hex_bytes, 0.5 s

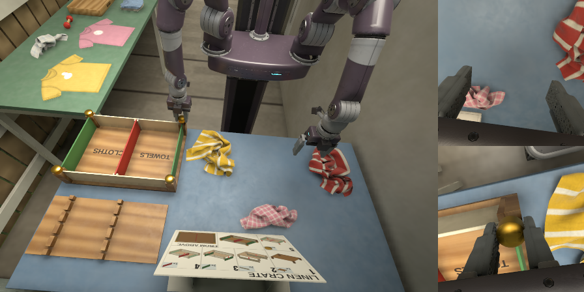R -128 719 626, 1 100 0, 100 -1 -10, 33. L 378 622 401, 0 100 0, 100 0 -6, 94. Base. Camera 1644, 5 83 55, 100 -6 0

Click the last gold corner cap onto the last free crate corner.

8007F5843800800800FFF800800800800800800000800800800
